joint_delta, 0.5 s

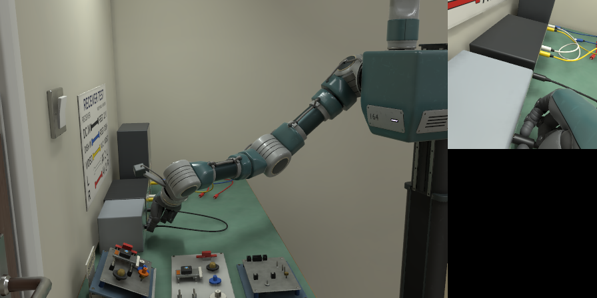R joints 47 8 -39 56 -13 -101 136, 679 -203 37, 41 -14 -90, -29 -96 2, 3, tips 15 34 106, 18 59 109, 7 46 62, -10 44 55, -22 42 51. Torso joints 727. Base. Camera 874 922 495, -34 -92 -21, -94 35 -1

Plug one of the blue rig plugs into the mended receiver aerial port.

R486548497593523450478504t501498500i500504499m500499506r500499503l500499503 B500500500
